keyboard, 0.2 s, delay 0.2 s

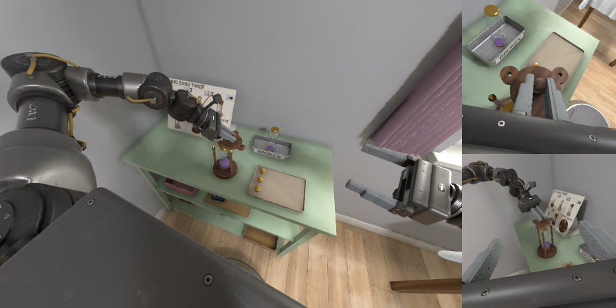R 286 270 201, -76 7 65, 64 -8 76, 110. L 4 399 438, 75 66 4, 6 0 -100, 16. Camera 1454, 0 75 66, 100 0 0

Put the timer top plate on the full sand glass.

L> a23 f12 w10 e2 x16
